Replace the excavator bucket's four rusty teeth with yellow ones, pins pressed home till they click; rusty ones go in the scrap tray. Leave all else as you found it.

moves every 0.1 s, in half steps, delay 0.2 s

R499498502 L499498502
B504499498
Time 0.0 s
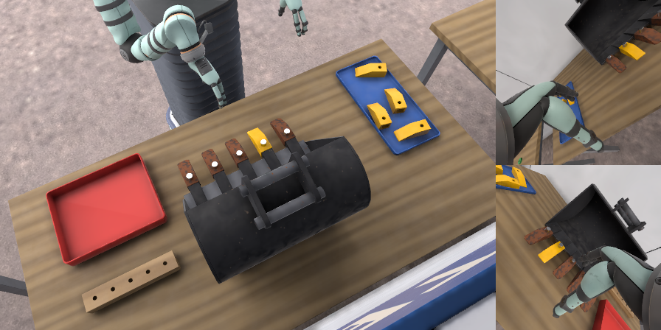C563 R467708411500600500556500417081t513490603i518589604m503589605e403711457 L523701467500600500444500583081t513510603i518411604m503410605e491713528

B515496493
B528492487
B540488482
B549485478
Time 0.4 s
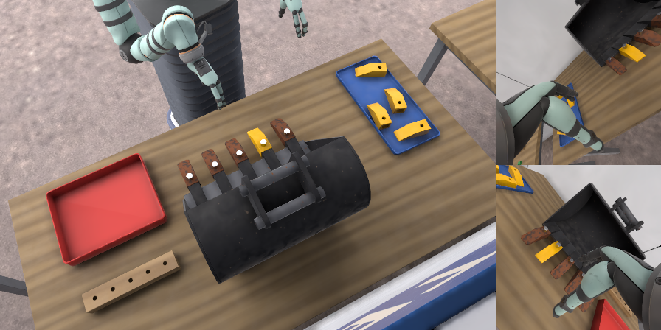C563 R466707406500600499554499416081t513490603i518589604m503589605e404711451 L523701461500600499446501584081t513510603i518411604m503410605e493713521

B553484475
B554484474
B550485477
B543487480
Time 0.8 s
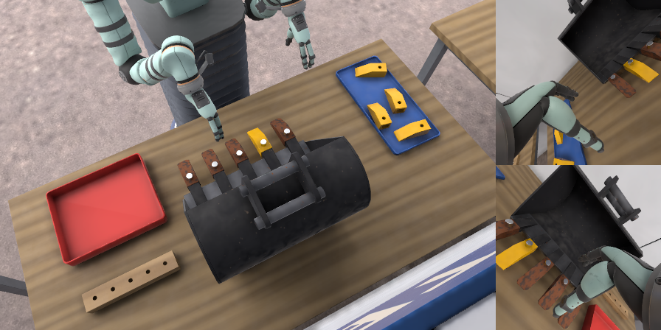C563 R465709378500600501548501412081t513490603i518589604m503589605e406711431 L527702428500600501452499588081t513510603i518411604m503410605e500713493

B532490485
B519494491
L499494511
hold
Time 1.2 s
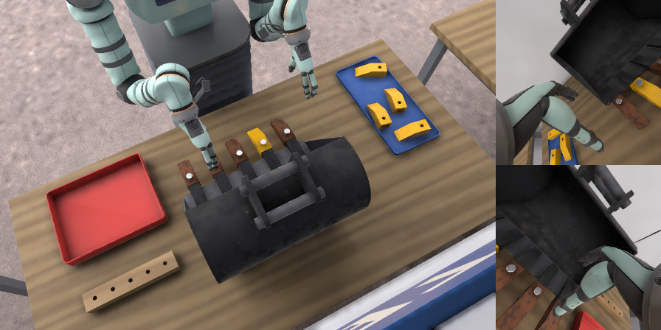C563 R463709362500600501544501410081t513490603i518589604m503589605e406711418 L526702409500600501456499590081t513510603i518411604m503410605e503713476

hold
hold
hold
hold
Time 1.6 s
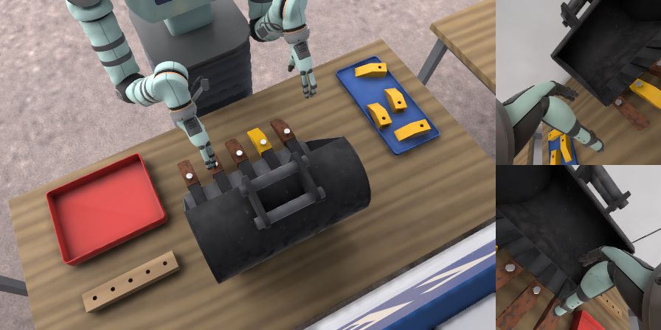C563 R462708364500600500544500410081t513490603i518589604m503589605e407711418 L526701411500600500456500590081t513510603i518411604m503410605e503713476

hold
hold
hold
hold
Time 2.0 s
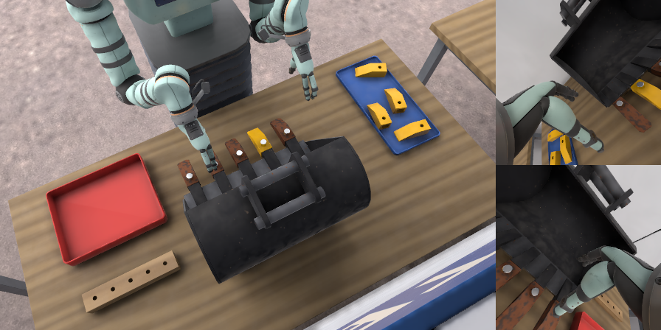C563 R463709362500600500544500410081t513490603i518589604m503589605e407711418 L526701410500600500456500590081t513510603i518411604m503410605e503713476

R499500502e489500487 L499500502e514504503
R501512498e462504458 L501512498e551514511
R501526498e449512444 L501526498e582528517
R498536499e471530465 L500536500e592532515
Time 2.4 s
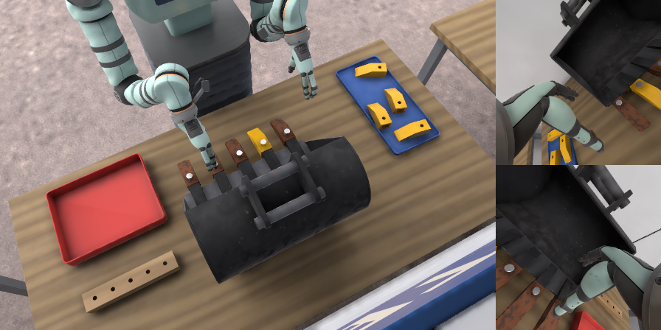C563 R463710363500600500544500410081t513490603i518589604m503589605e402711414 L526703410500600500456500590081t513510603i518411604m503410605e509714477

R499536502e495542488 L501536503e584530510
R500526504e505538496 L500528504e547528501
R500512504e505524498 L498512503e512520495
hold
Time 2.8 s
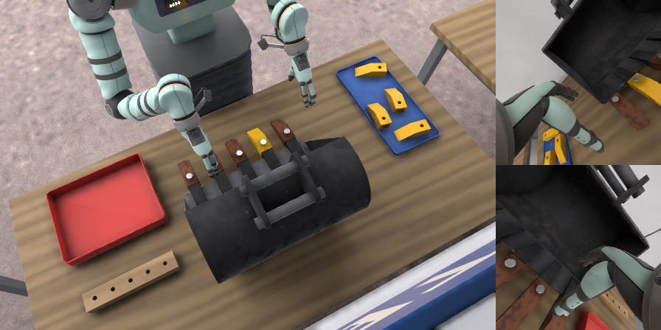C563 R463718363500600500544500410081t513490603i518589604m503589605e399718409 L527711410500600500456500590081t513510603i518411604m503410605e525721480

hold
hold
hold
R499498502
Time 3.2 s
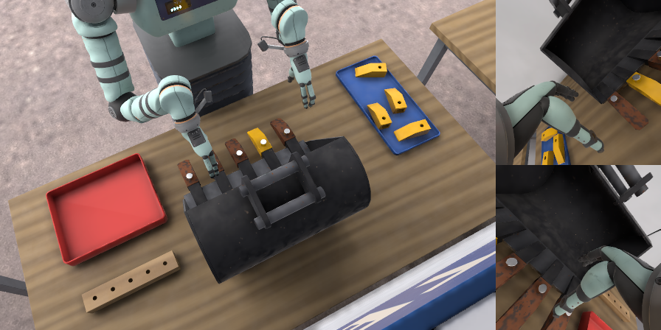C563 R463719363500600500544500410081t513490603i518589604m503589605e399719409 L526711410500600500456500590081t513510603i518411604m503410605e525722479

hold
Ri501500500
Rm501500500
Ri502500500m502500500
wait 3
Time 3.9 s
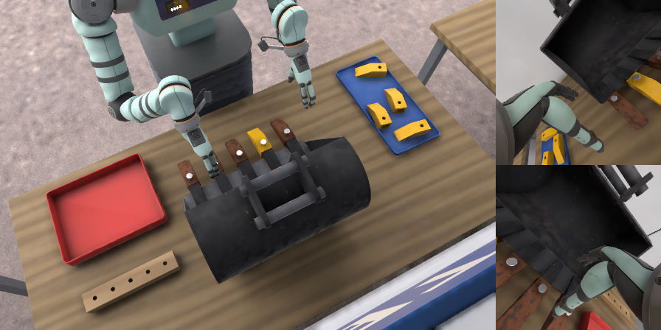C563 R463719363500600500544500410081t513490603i520589604m505589605e399719409 L526711410500600500456500590081t513510603i518411604m503410605e525722479

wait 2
L502498501500498500500
L509500492496488500500e515496502
L525502473487472502500e538488501
L548500451477454503500e560476499
L575494432463440500500e579464499
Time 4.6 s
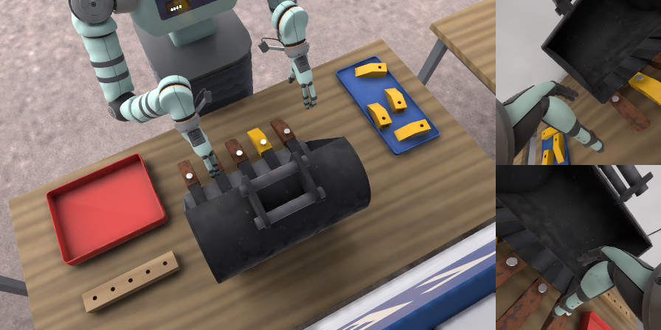C563 R463719363500600500544500410081t513490603i520589604m505589605e399719409 L528712408500600498450502586081t513510603i518411604m503410605e529721479

L602482420445436492500e595452503
L623464416429442483500e602440507
L633440419420456475500e601428509
L626422431422476472500e590424512
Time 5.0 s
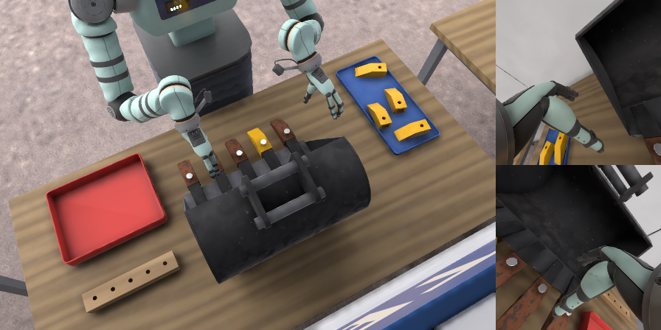C563 R463719363500600500544500410081t513490603i520589604m505589605e399719409 L548710391510594467418526552081t513510603i518411604m503410605e548711479

L606416447430494470500e575426514
L580424465445506471500e558436515
L553442479464510478500e539452513
L525466491482506487500e521474507
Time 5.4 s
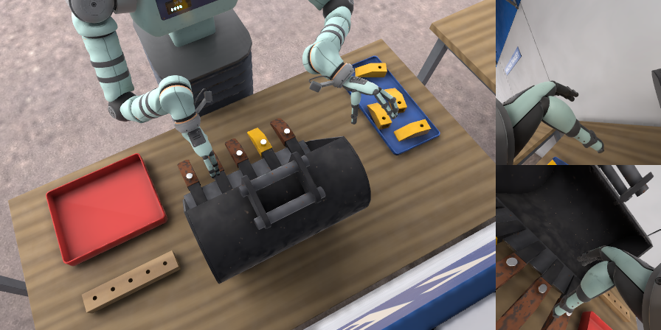C563 R463719363500600500544500410081t513490603i520589604m505589605e399719409 L574693376534560428422561515081t513510603i518411604m503410605e564695481

L506486497491504495500
L500494500
hold
hold
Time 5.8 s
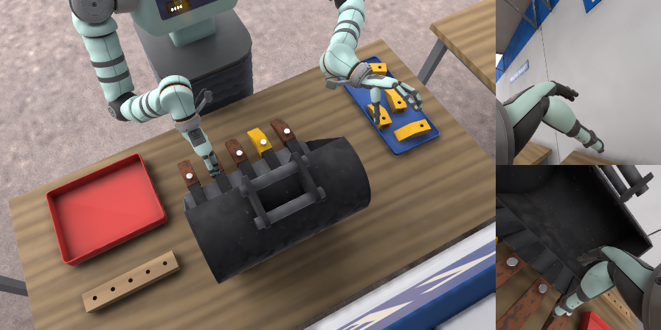C563 R463719363500600500544500410081t513490603i520589604m505589605e399719409 L580687373534548419428569510081t513510603i518411604m503410605e567691482

hold
hold
L496496503
L495494502
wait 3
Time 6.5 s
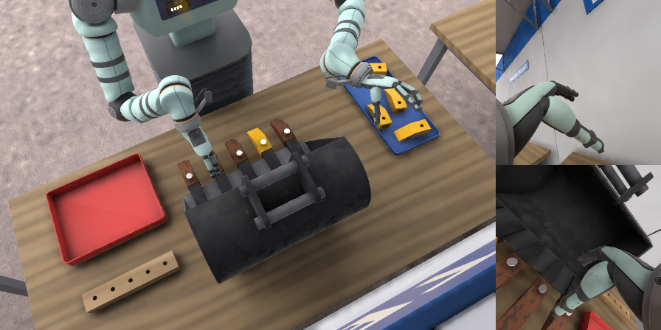C563 R463719363500600500544500410081t513490603i520589604m505589605e399719409 L580687373534548419428569510081t513510603i518411604m503410605e567692482

L499494502
L501490498497502496500
L505480491492506493500e501498498
L511470485487510490500e499500497
L513464482486516485500e501498498
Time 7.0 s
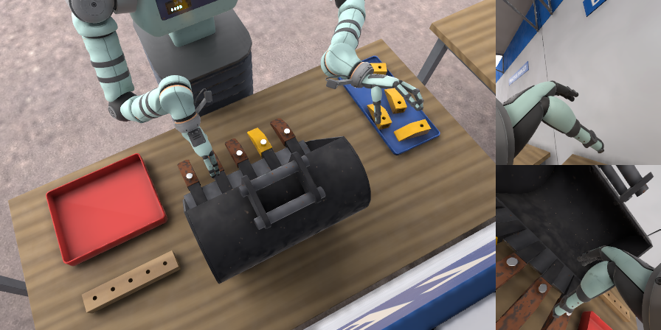C563 R463719363500600500544500410081t513490603i520589604m505589605e399719409 L581685372534545417430571510081t513510603i518411604m503410605e567691482

L513458477487520479500e503496499
L513458477487524474500e503494499
L511464476492530470500e503494502
L510478478501534466500e503494502
